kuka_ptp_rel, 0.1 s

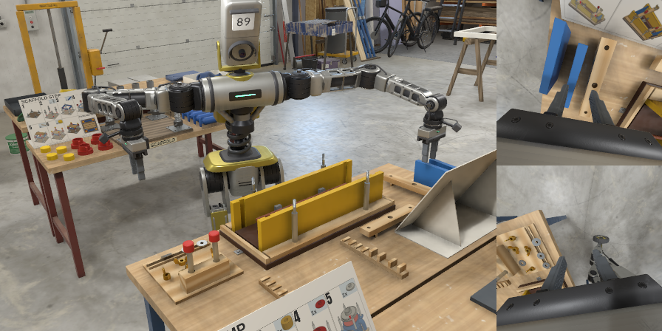R joints 83 103 -77 130 -84 94 100, 269 -401 1029, 1 1 -100, -96 -29 -1, 50. L joints 84 98 -98 73 -85 78 -2, 277 655 935, 0 -1 -100, 39 -92 1, 40. Torso joints 451. Base. Camera 1664 -359 1604, -90 21 -39, 24 97 -5

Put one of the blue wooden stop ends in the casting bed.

R: PTP_REL {A1 0.00, A2 -0.05, A3 0.01, A4 0.00, A5 -0.01, A6 0.02, A7 0.05}
L: PTP_REL {A1 -0.28, A2 -0.69, A3 -0.25, A4 -1.77, A5 0.53, A6 -0.32, A7 -2.03}
